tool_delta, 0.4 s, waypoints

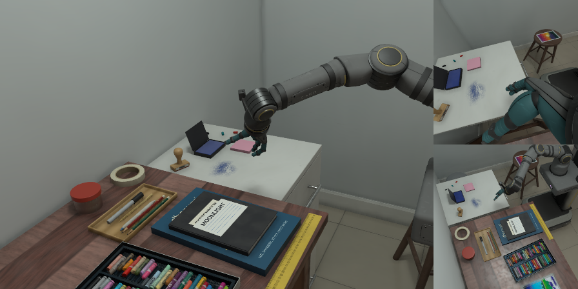R 35 547 1051, -66 65 37, 75 54 38, 81, tips 13 -10 103, 18 90 104, 4 89 105. Camera 1390, -3 45 89, 100 6 0

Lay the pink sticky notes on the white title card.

R626584562504501442500t500500500i500500500m500499500
